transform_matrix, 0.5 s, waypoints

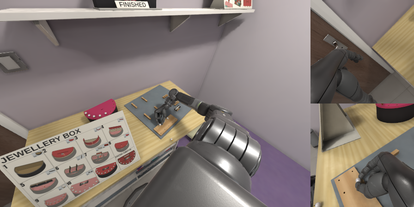R 310 -398 34, -50 52 -69, 78 62 -10, 1, tips 15 35 124, 16 58 125, 7 44 67, -10 41 60, -21 40 54. L 658 376 281, -1 0 -100, -89 45 1, 96, tips 15 13 123, 23 -104 125, 6 -106 126, -10 -40 66, -21 -39 59. Base. Head -47 43. Camera 61 -62 628, 47 -53 -70, -73 -68 2
right matrix: -0.379 0.777 -0.502 0.310 0.587 0.622 0.519 -0.398 0.715 -0.098 -0.692 0.034; gripper: 0.001; thumb: 0.015 0.035 0.124; index: 0.016 0.058 0.125; middle: 0.007 0.044 0.067; ring: -0.010 0.041 0.060; little: -0.021 0.040 0.054
left matrix: -0.454 -0.891 -0.012 0.658 -0.891 0.454 0.003 0.376 0.002 0.012 -1.000 0.281; gripper: 0.096; thumb: 0.015 0.013 0.123; index: 0.023 -0.104 0.125; middle: 0.006 -0.106 0.126; ring: -0.010 -0.040 0.066; little: -0.021 -0.039 0.059
base: 0.000 0.000 0.000
head: -0.826 0.755

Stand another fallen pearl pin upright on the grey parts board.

right matrix: -0.379 0.777 -0.502 0.311 0.587 0.622 0.519 -0.397 0.715 -0.098 -0.692 0.034; gripper: 0.000; thumb: 0.015 0.038 0.123; index: 0.016 0.055 0.124; little: -0.021 0.041 0.054
left matrix: -0.454 -0.891 -0.012 0.658 -0.891 0.454 0.002 0.376 0.004 0.012 -1.000 0.281; index: 0.023 -0.105 0.125
